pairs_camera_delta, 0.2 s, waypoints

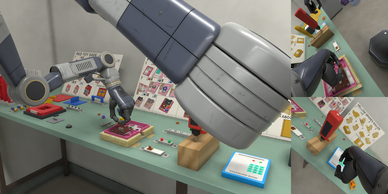R 222 118 685, 1 96 27, 42 -25 87, 4, tips 18 33 106, 18 61 108, 6 44 74, -10 40 66, -21 39 59. L -98 100 965, -12 93 36, -81 -30 50, 0, tips 17 -34 107, 19 -54 108, 7 -45 63, -10 -42 56, -22 -42 51. Base. Camera 428, -1 -96 -27

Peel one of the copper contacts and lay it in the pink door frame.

R: position x=+0 y=+0 z=+0 grip=+1 thumb thumb_x=+0 thumb_y=-1 thumb_z=+0 index index_x=+0 index_y=+0 index_z=+0 middle middle_x=+0 middle_y=+0 middle_z=+0 ring ring_x=+0 ring_y=+1 ring_z=+0 little little_x=+0 little_y=+0 little_z=+0 | L: position x=-33 y=+2 z=+24 rotation rx=+0.0 ry=-0.4 rz=+0.0 grip=-1 thumb thumb_x=+0 thumb_y=-4 thumb_z=-2 index index_x=+1 index_y=+4 index_z=-2 middle middle_x=+0 middle_y=+0 middle_z=+0 ring ring_x=+0 ring_y=+0 ring_z=+0 little little_x=+1 little_y=+1 little_z=+1 | base forward=+0 left=+0 turn_left=+0.0
